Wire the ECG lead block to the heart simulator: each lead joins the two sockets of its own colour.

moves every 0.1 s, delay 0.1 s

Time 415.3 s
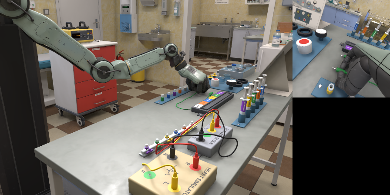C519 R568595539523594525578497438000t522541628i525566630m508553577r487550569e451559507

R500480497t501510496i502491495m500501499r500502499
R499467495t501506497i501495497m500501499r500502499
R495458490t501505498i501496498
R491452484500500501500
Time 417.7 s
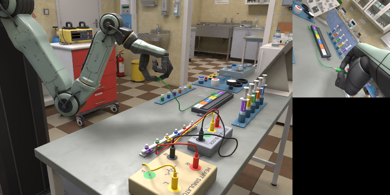C519 R510559457523596483597478508000t522542628i525566631m508554576r487552567e424583468

R480501464488488496500
R480501463488488496500
R482501463487488496500
R483501463487489495500
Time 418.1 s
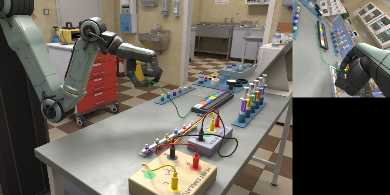C519 R502559440535589471592475531000t522542628i525566631m508554576r487552567e414586461

R484502463487489495500
R485501462486489494500
R487501462485490494500
R489501461485491494500
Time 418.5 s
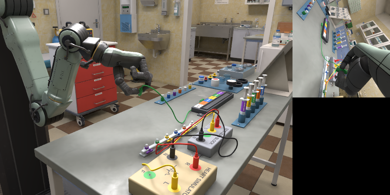C519 R496558423548578460582475551000t522542628i525566631m508554576r487552567e405588457

R491501461486491495500t501508496i501492496
R492501460486491495500t501507497i501493497
R494501458485492494500t501505498i501495498
R497501457485493494500t501506497i501494497
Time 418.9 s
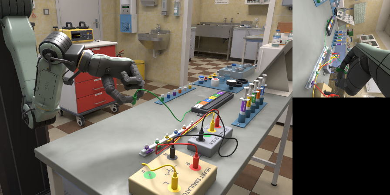C519 R493558404561563452572481567000t522541629i525566631m508554576r487552567e401588452

R500501457485493495500
R502501455486494496500
R505501454487495496500
R508502453487495496500
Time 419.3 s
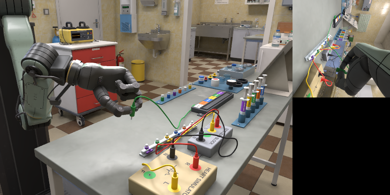C519 R495558384570547447564491577000t522541628i525566631m508554576r487552567e402585443

R510503455488496496500
R512504459491497497500t501508497i501493496
R513505465494498498500t502509496i502492495
R513506471t502510496i502491495
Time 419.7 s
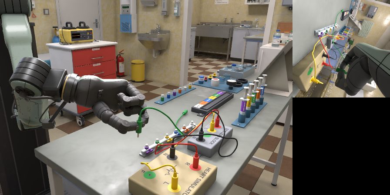C519 R500559366576536446559499581000t522541628i525566631m508554576r487552567e405580433

R512506479t502511495i502490495
R509505488t502512494i502489494
R506504495
Rt501510495i501490495
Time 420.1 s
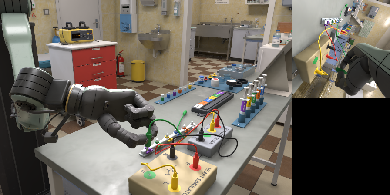C519 R505562359576536445559500581000t523541629i526566631m508554576r487552567e407578429

Rt501507497i500494497
Rt501505498
Ri501495497
hold
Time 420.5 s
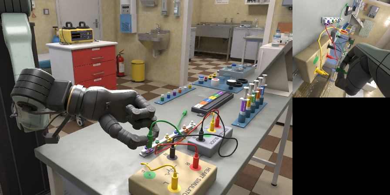C519 R504562359575536445559500581000t523541629i525566631m508554576r487552567e407578430

R498501498500500498500t501506497
R495504496500500496500
R493509494500500495500
R492515493500500495500
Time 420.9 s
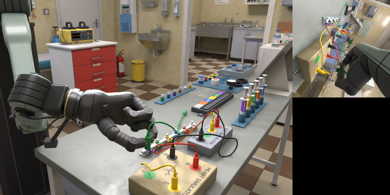C519 R502564357577532445559496581000t523541629i525566631m508554576r487552567e405579431

R493519494500500496500
R496520497
R499519499500500499500
R500517501
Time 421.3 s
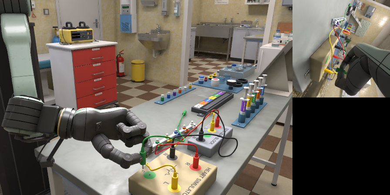C519 R501572356579529445558494581000t523541629i525566631m508554576r487552567e403581433

R502512502
R504506503
R505502505
R506501506
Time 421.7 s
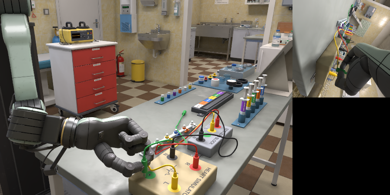C519 R502575357579529445558494581000t523541629i525566631m508554576r487552567e403582435

R506500506
R505500505
R504500503
hold
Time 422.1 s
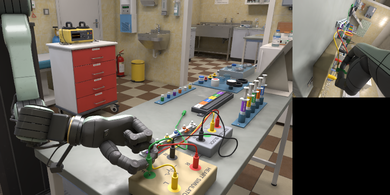C519 R505575359578529445558494581000t523541629i525566631m508554576r487552567e403582436

hold
hold
hold
hold
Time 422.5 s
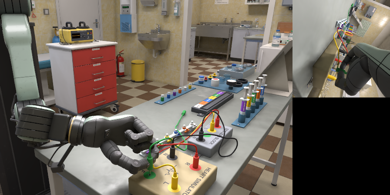C519 R505575359579529445558494581000t523541629i525566631m508554576r487552567e403582436

hold
R500500501500500502500
R500499501501500503500
R501500500
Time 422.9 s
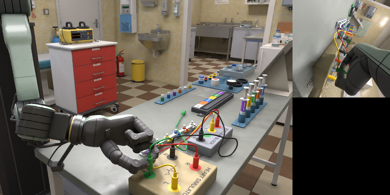C519 R505575359578531445559495581000t523541629i525566631m508554576r487552567e404582435

R501502500
R500504500
R500504500
R500503500
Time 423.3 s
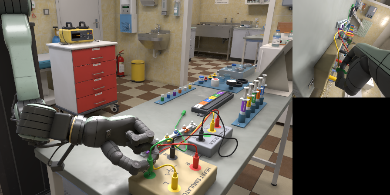C519 R505577359578532446559495581000t523541628i525566631m508554576r487552567e404582435

hold
hold
R500501500i501494497
R500502500t501507497
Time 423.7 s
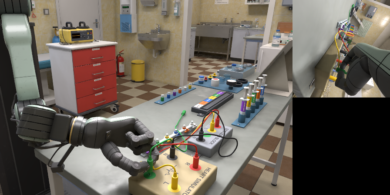C519 R505577359578532446559495581000t523541628i525566631m508554576r487552567e404582436

R500503500i501493497
R500504500t501509496i501492496
R501505499t502510495i502491495
R501506499t501511495i502488494
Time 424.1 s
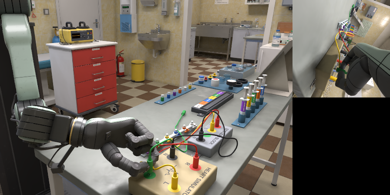C519 R505578359578532446559495581000t522542628i525566631m508554576r487552567e403582436

Rt502513494i503487493
R500504500t502514493i503486492
Rt502515493i501485491
hold
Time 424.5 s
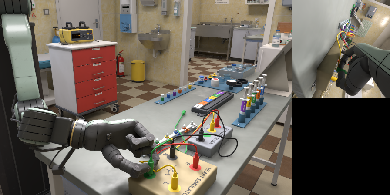C519 R505579359578532446559495581000t520542628i526566631m508554576r487552567e403582436

R500502499
hold
hold
hold
hold
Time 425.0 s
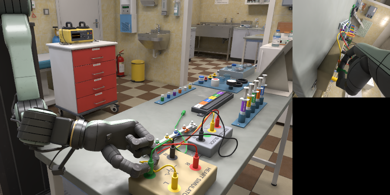C519 R505579359578532446559495581000t520542628i527566631m508554576r487552567e403582436

R500502499t503514493m500500501r500499501
R500501499t503508496i499492494m500499505r500498504
R500500500t502500499i498502498m500498509r500497508
Rt502497500i498508499m500497510r500499507
R501498499503501500500t502496501i498509500m500500509r500499507
R501497498506502500500r500499505
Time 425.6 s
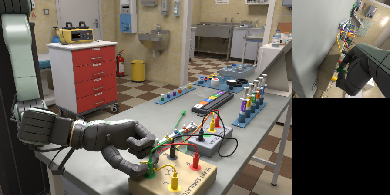C519 R505579359577533446559493580004t522539628i525573630m508551587r487549577e403582436

R501497497507503500500i499502500
R501498497507503500500i500499500
R501499499504502500500t500501500
hold
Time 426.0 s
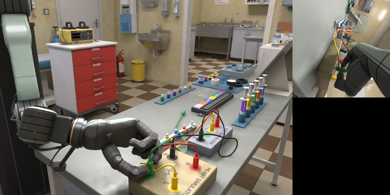C519 R505578358575538446562486577007t523538629i524575630m508553590r487548580e404581435

hold
R500499500500500500500
hold
Ri500498500
Rt500504500i501495500
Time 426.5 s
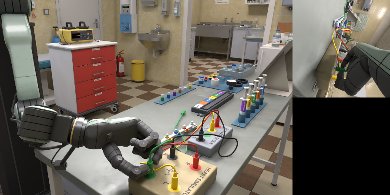C519 R505578358575538446562486577005t523539629i524574631m508553590r487548580e404581435

hold
Rt500504500i501495500
Rt500503498i500496498m500500499
Rt501513492i502487492m500500497r500500497
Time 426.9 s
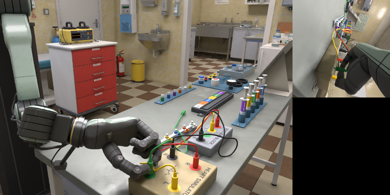C519 R505578358575538446562486577001t523541629i524570631m508553590r487548580e404581435

Rt503522486i505479486m500499496r500500496
R500500500t503524485i505478485m500500496
Rt503524486i505477486m500500496r500500497
Rm500500496r500500497
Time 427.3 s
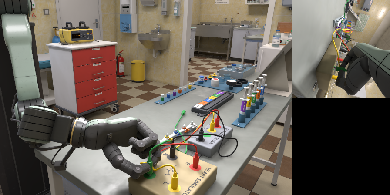C519 R506578358575538446562486577000t522544627i525568629m508553584r487548575e404581435

Rt504524486i505477485m500500496r500500497
Rm500500496r500501497
Rm500500496r500501497
hold
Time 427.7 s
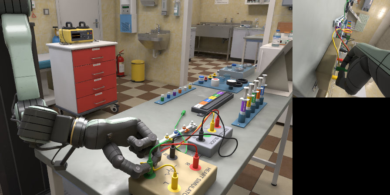C519 R506578358575538446562486577000t522544628i525568630m508553579r487549571e404581435

R499502500m500501497r500501497
R499503500
R499506499
R500508499r499502499
